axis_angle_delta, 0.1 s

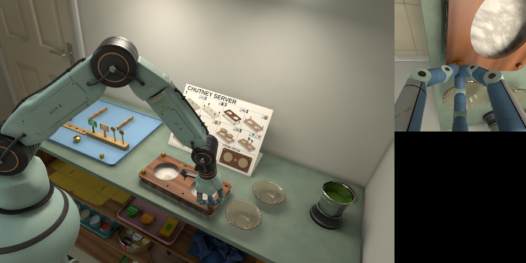R 332 -455 73, 17 -10 -98, 89 -40 20, 1, tips 0 -11 145, 5 3 145, -8 4 146. Base. Camera -315 -695 831, 74 36 -56, 48 -87 7

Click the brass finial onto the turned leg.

position: 0.0 0.0 -0.1; rotation: 0.97 -0.07 0.21 0.1; gripper: 0.0; thumb: 0.0 0.3 -0.1; index: -0.3 -0.2 -0.2; middle: 0.6 -0.2 -0.3
base: 0.0 0.0 0.0
